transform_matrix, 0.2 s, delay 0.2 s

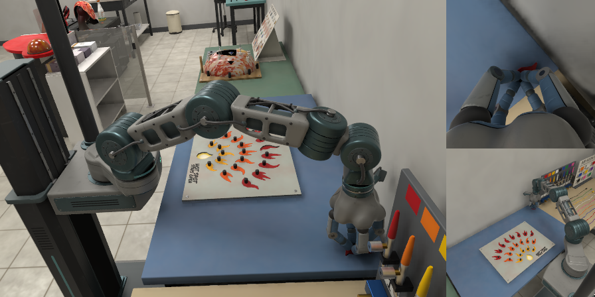R 691 -289 24, 8 0 -100, -2 -100 -1, 6, tips 0 -12 157, 11 0 157, 0 13 157, -14 0 157. Base. Camera 459 -831 642, -7 84 -53, 100 2 -9
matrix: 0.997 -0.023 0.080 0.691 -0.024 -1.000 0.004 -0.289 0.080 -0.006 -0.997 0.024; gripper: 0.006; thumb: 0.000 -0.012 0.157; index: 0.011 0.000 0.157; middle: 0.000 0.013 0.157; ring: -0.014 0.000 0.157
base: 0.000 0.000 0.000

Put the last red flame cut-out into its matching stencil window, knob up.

matrix: 0.997 -0.019 0.080 0.688 -0.019 -1.000 0.004 -0.283 0.080 -0.006 -0.997 0.045; gripper: 0.000; thumb: 0.000 -0.003 0.152; index: -0.005 0.000 0.148; middle: 0.000 -0.003 0.147; ring: 0.002 0.000 0.148
